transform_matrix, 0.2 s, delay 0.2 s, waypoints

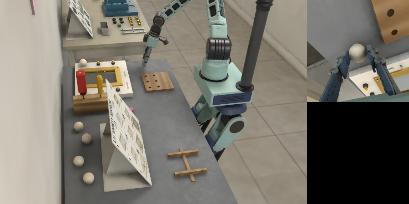R 308 -398 63, 27 -6 -96, 19 98 -1, 42. Base. Camera 681 1396 1109, -19 -78 -59, -98 21 3
matrix: -0.943 0.194 0.270 0.308 0.185 0.981 -0.061 -0.398 -0.277 -0.008 -0.961 0.063; gripper: 0.042
base: 0.000 0.000 0.000

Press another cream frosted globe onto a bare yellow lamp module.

matrix: -0.940 0.203 0.275 0.352 0.194 0.979 -0.059 -0.407 -0.281 -0.002 -0.960 0.075; gripper: 0.032
base: 0.000 0.001 0.000
